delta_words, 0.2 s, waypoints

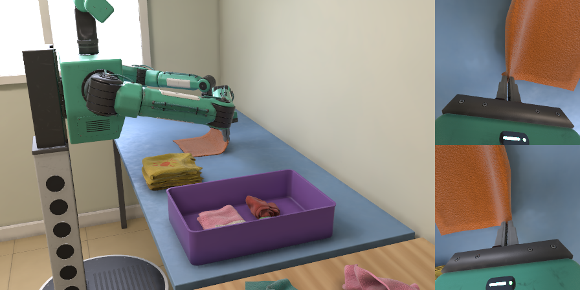R 29 675 1943, 9 99 4, 94 -10 32, 3. L -40 674 2147, 9 100 3, -94 10 -33, 4. Base. Camera 740, -1 34 94, 100 2 0

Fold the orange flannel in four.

R left 28 up 24 near 9 tipaway 1 tipright 5 close 3 L left 29 up 25 near 9 tipaway 2 tipright 5 open 2 B500500500
